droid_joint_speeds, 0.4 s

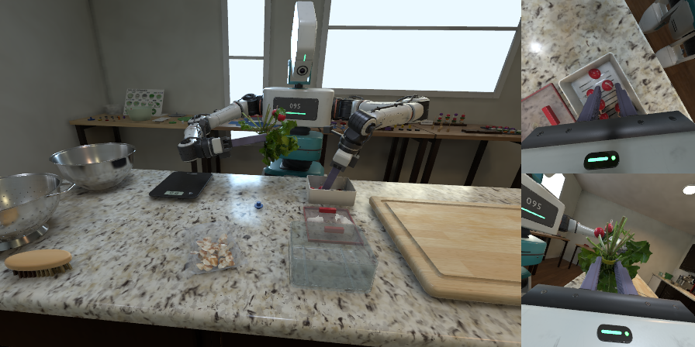R joints 72 35 -75 61 -5 86 -109, 497 -57 196, -33 93 18, 92 29 26, 31. L joints 100 44 -101 90 116 -80 121, 472 168 25, -15 -29 -94, -97 22 9, 34. Torso joints 342. Base. Camera 1276 136 391, -90 -23 -38, -26 97 2

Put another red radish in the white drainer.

[-0.05, 0.14, 0.01, 0.24, 0.03, -0.23, 0.05, 0.80, 0.06, 0.00, 0.05, -0.01, 0.04, -0.09, 0.02, 0.73, 0.000, 0.000, 0.000, 0.000]
